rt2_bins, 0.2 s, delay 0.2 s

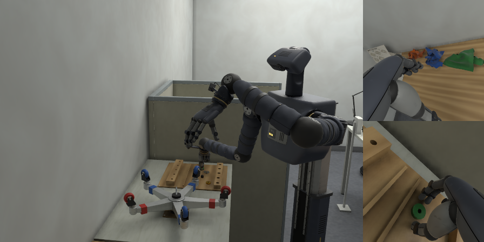R 67 -765 777, 0 0 -100, -47 -88 0, 43, tips 15 17 124, 24 76 125, 6 76 125, -10 40 66, -21 39 60. L 546 95 1280, 0 0 -100, -100 0 0, 96, tips 15 12 123, 21 -106 124, 4 -106 125, -13 -107 122, -28 -104 102. Base. Camera 1134 1150 1672, -42 -87 -26, -90 43 0

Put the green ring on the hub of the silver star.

0 128 128 128 128 128 128 145 128 130 128 128 126 128 128 126 128 128 128 128 128 128 128 128 128 128 128 128 128 0 128 128 128 128 128 128 128 128 128 128 128 128 128 128 128 128 128 128
